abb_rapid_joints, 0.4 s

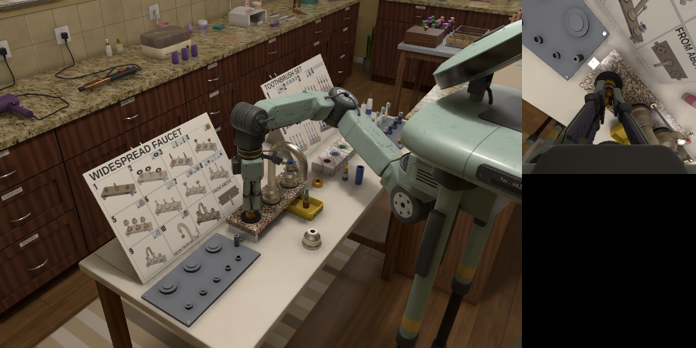R joints 14 110 -72 106 -65 100 -143, 541 306 961, -1 0 -100, 87 -49 -1, 10. Torso joints 579. Base. Camera -209 918 1664, 64 -55 -54, -65 -76 0
MoveAbsJ [13.8,109.6,-72.4,106.5,-65.5,100.0,-142.6], vmax, fine, tool0;
g_MoveTo 10.2;
Set_torso [578.8];
Set_base [0.0,0.0,0.0];

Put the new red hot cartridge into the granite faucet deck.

MoveAbsJ [13.8,109.2,-73.0,107.1,-66.1,99.7,-142.4], vmax, fine, tool0;
g_MoveTo 0.0;
Set_base [0.1,0.0,0.0];
